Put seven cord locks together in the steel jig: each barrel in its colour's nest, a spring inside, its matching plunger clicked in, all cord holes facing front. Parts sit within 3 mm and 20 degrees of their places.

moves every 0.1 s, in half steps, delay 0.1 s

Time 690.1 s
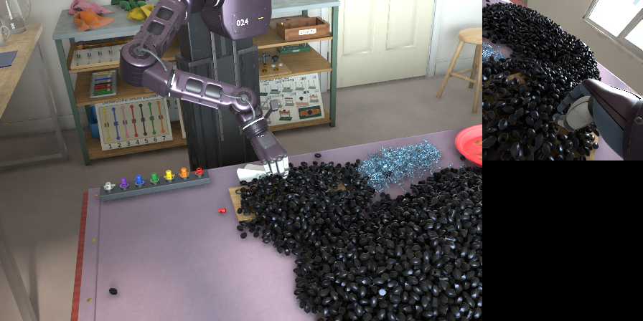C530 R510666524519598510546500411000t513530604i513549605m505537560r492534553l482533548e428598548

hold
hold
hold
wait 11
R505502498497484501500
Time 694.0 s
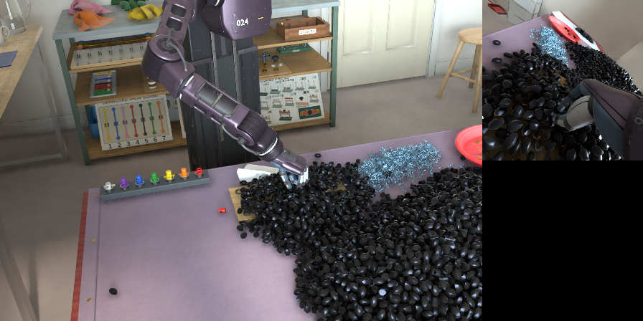C530 R517673523500600509600500496002t513529605i513550606m505537562r492534556l482533550e443594543

R495500522
R495500522
R495500522
R495500522
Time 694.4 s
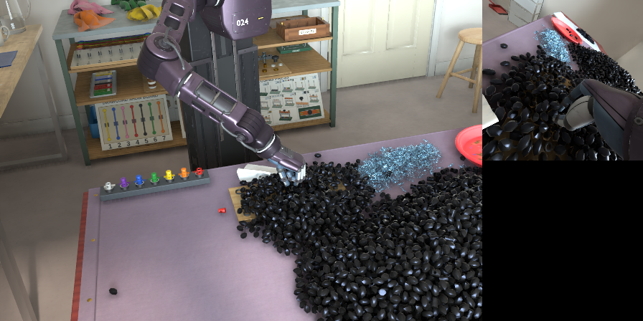C530 R516673527500600509600500496002t513529605i513550606m505537562r492534556l482533550e442593543

R495500522
R495498522e497486497
R496498520t500499500i500501499
R499488508
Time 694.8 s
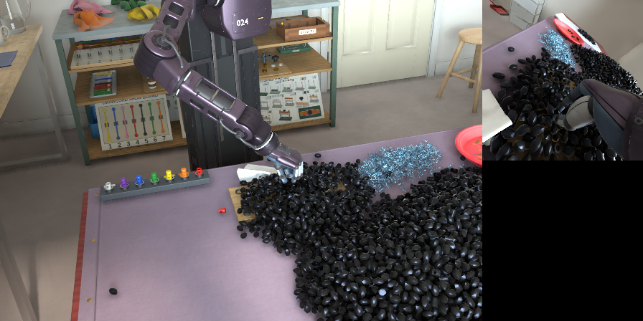C530 R515673531500600509600500496002t513529605i513550606m505537562r492534556l482533550e441590542

R501480498500502500500
R501480487500514500500
R500488485500528500500e503470493
R502492486500536500500e502478494
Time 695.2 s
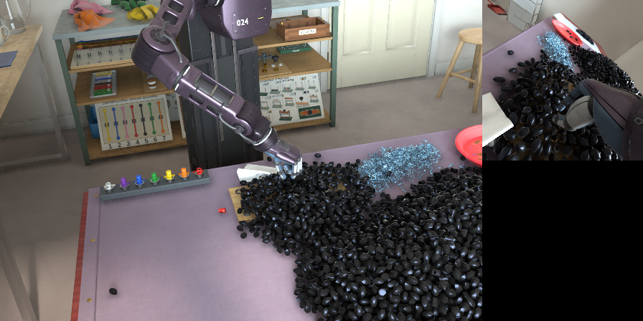C530 R515671530501600509599500490003t513528605i513551605m505537563r492534556l482533550e441586541

R504494486500536500500
R502494486500538500500
R500494485500538500500
R501494483500538500500
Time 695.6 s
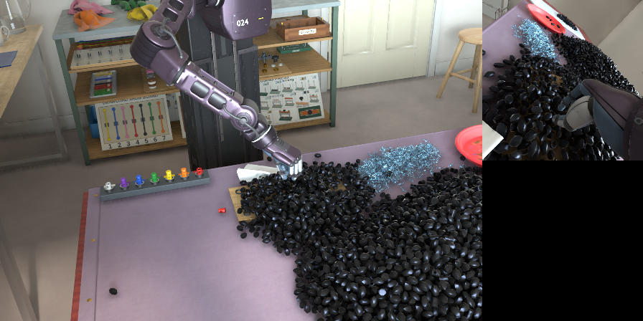C530 R515669527503600509594500465004t513528605i513551605m505537563r492534556l482533550e438588542

R501494483498536499500
R502496490498524499500
hold
hold
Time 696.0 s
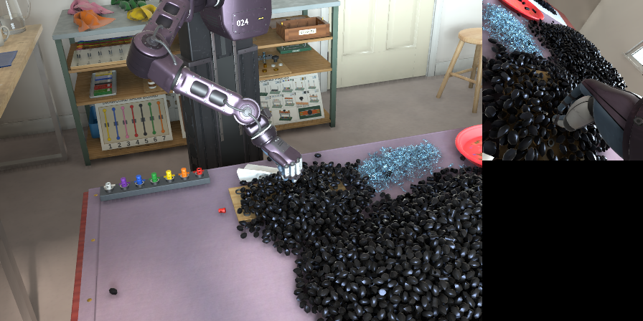C530 R515669523505600508585500447004t513528605i513551605m505537563r492534556l482533550e436592544

hold
hold
hold
hold
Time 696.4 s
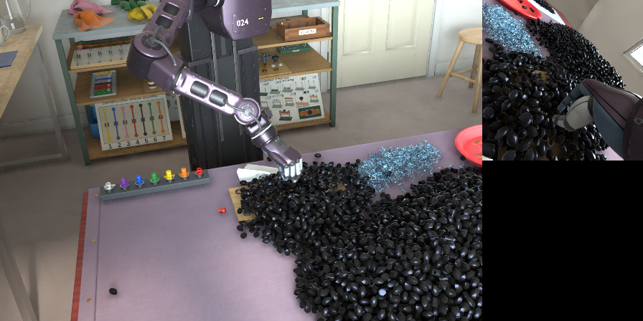C530 R515669523505600507585500447004t513528605i513551605m505537563r492534556l482533550e436592544

hold
hold
hold
hold
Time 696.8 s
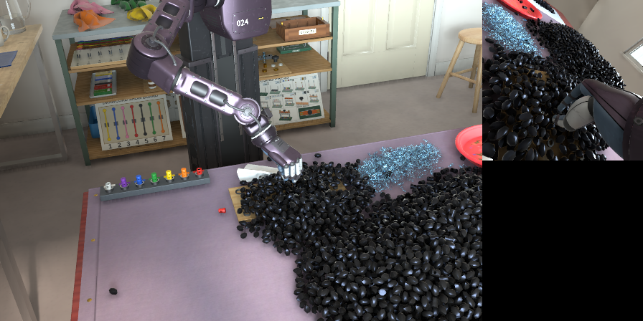C530 R515669523505600507585500447004t513528605i513551605m505537563r492534556l482533550e436592544

hold
hold
hold
hold
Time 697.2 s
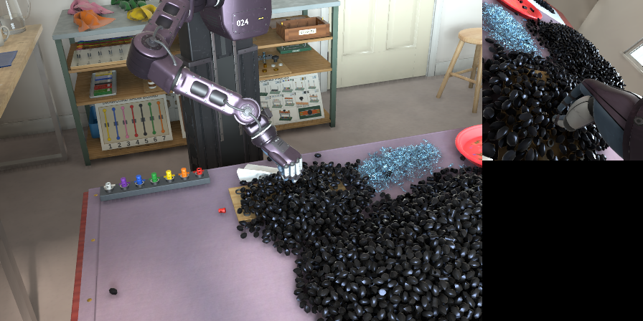C530 R515669523505600507585500447004t513528605i513551605m505537563r492534556l482533550e436592544

hold
hold
hold
hold
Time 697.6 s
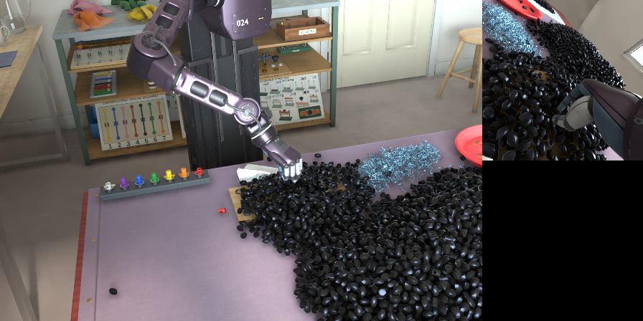C530 R515669523505600507585500447004t513528605i513551605m505537563r492534556l482533550e436592544

hold
hold
hold
hold
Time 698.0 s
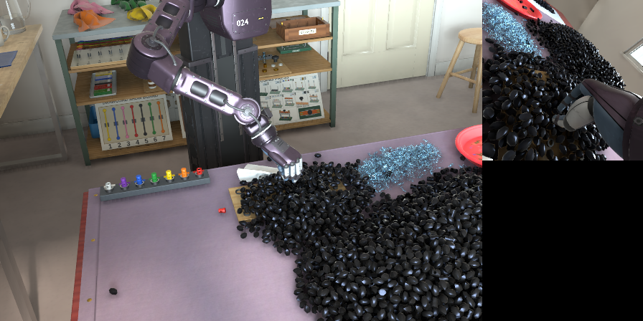C530 R515669523505600507585500447004t513528605i513551605m505537563r492534556l482533550e436592544

hold
hold
hold
hold
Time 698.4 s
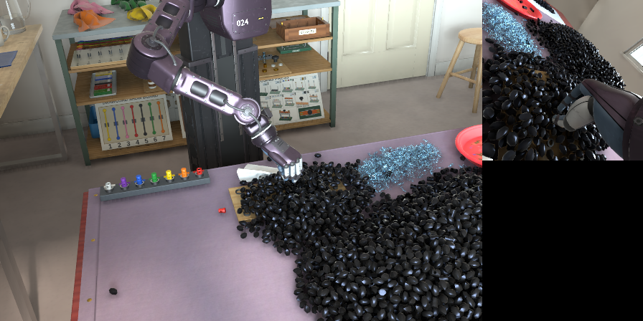C530 R515669523505600507585500447004t513528605i513551605m505537563r492534556l482533550e436592544

hold
hold
hold
hold
hold
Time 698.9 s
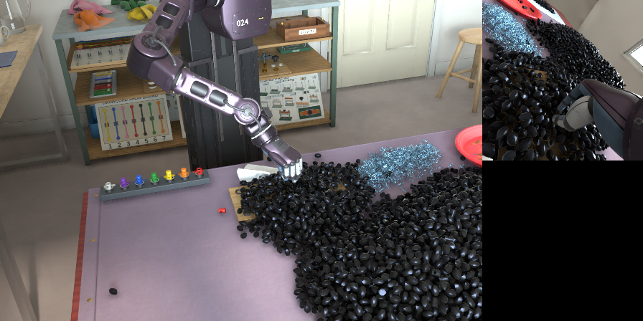C530 R515669523505600507585500447004t513528605i513551605m505537563r492534556l482533550e436592544

hold
hold
R503508503504492500500t500503500i500499501
R505518504510482498500t500504500i500497501
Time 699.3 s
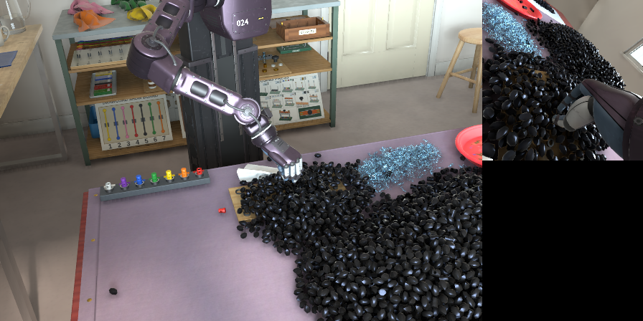C530 R515669524505599509586500448003t513528605i513551605m505537563r492534556l482533550e436592544

R506522502510478496500t500501500i500498500
R506520501509480495500t500504499i501496499m500500499r500500499l500500499
R505518498506488496500t500501500i500498500m500499500r499500500l500500499
R501516498i500499500m500499500r499500500l501500500
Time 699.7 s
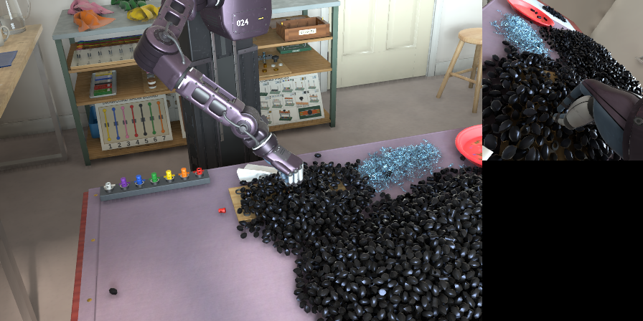C530 R517674524507598516592500460000t513532604i513547606m505536562r491534555l482533550e443588541

R497514503m500500501r500500501l500500501
R494510504t500497500i500503500
R497508503t500496500
R499506502t499494500i499505500
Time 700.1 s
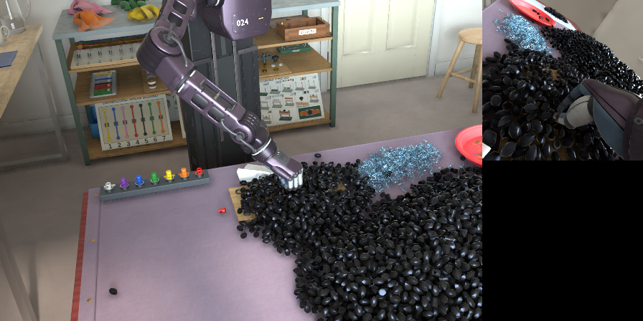C530 R516676524507598516592500460000t513531604i514548605m505537563r492534556l482533551e443590542

Rt500493500i499506500m500500499
R504502502t500493500i499507500
R506502502t500493500i499508500
Rt500494500i499507500
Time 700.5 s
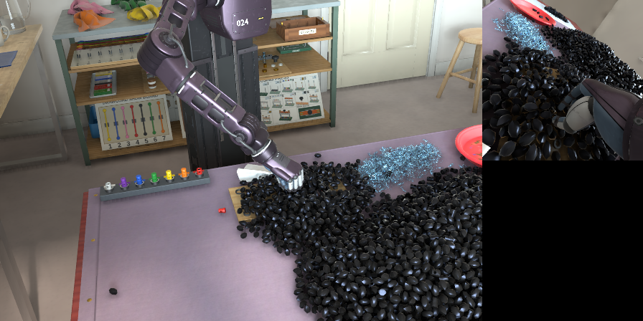C530 R516677524506598516592501460009t512524604i513554605m505537562r492534556l482533551e444590542

R503502503
R502502505t501501501i500501501
R503502508t501504501i500497501e497508503
R505502509i500496500e494510504
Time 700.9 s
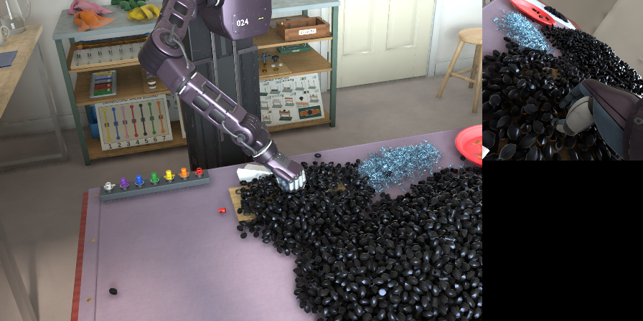C530 R516677524507598516592500460011t512523604i513557606m505536562r492534556l482533551e444591542

R503502508i500496500
R503502508t501503499i501496499m500500499r500500499l501500499
Rt500502500i500498500m500500501
Rt500503499i500498499m499500500
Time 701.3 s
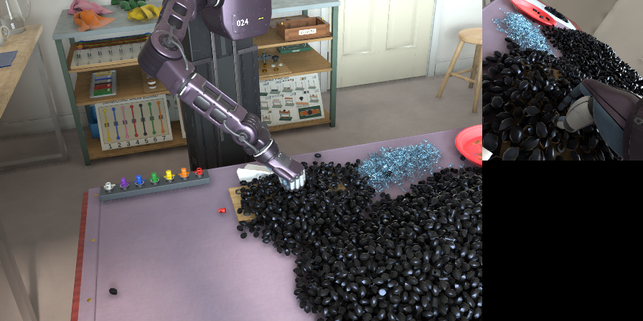C530 R517677525507598516592501460004t513527604i513551605m505536562r492534555l482533550e444592542

Rm500500499r500500499l500500499
Rt500501500i500501500m500501500r500500501l500500501
Rt500501500i500500501m500500499r500500499l500500499
Rm500500499
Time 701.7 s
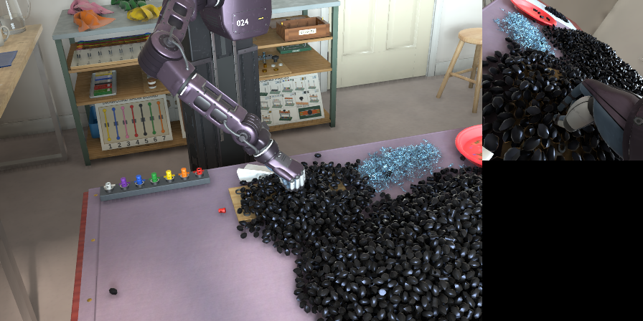C530 R517677525507598516592501460002t513529604i513550604m505537562r492534555l482533550e444592542

Rm500500498r500500498
Rt500498501i500502501m500500501r500500501l500500501
hold
Ri499503500
